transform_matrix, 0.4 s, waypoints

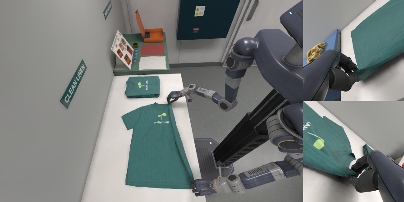R 411 -352 32, 38 0 -93, 93 0 38, 0, tips 17 44 122, 20 60 126, 4 59 125, -13 53 122, -28 55 109. L 323 311 56, 25 0 -97, -97 0 -25, 0, tips 15 -48 121, 23 -58 125, 4 -57 124, -13 -52 122, -28 -54 110. Base. Camera 539 427 1030, 4 -62 -78, -100 1 -5
right matrix: 0.000 0.926 0.378 0.411 1.000 0.000 0.000 -0.352 0.000 0.378 -0.926 0.032; gripper: 0.000; thumb: 0.017 0.044 0.122; index: 0.020 0.060 0.126; middle: 0.004 0.059 0.125; ring: -0.013 0.053 0.122; little: -0.028 0.055 0.109
left matrix: -0.004 -0.968 0.249 0.323 -1.000 0.005 0.001 0.311 -0.002 -0.249 -0.968 0.056; gripper: 0.000; thumb: 0.015 -0.048 0.121; index: 0.023 -0.058 0.125; middle: 0.004 -0.057 0.124; ring: -0.013 -0.052 0.122; little: -0.028 -0.054 0.110
base: 0.000 0.000 0.000

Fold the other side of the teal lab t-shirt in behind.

right thumb: 0.018 0.068 0.110; index: 0.020 0.042 0.119; middle: 0.005 0.050 0.121
left matrix: -0.005 -0.970 0.243 0.319 -1.000 0.005 -0.003 0.311 0.001 -0.243 -0.970 0.050; thumb: 0.019 -0.067 0.111; index: 0.020 -0.041 0.118; middle: 0.004 -0.051 0.122
